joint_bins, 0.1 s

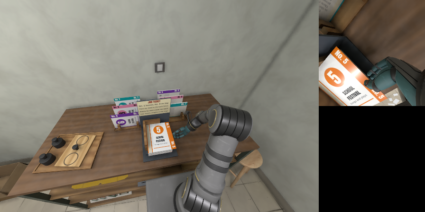R joints 36 26 10 116 31 61 42, 395 -22 81, 0 95 -30, 0 -30 -95, 12, tips 13 27 104, 18 52 105, 4 52 105. Torso joints 576. Base. Camera 22 144 695, 73 -13 -67, -17 -99 0

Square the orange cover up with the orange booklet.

126 127 129 130 129 126 129 38 128 128 128 128 128 128 128 128 128 128 128 128 128
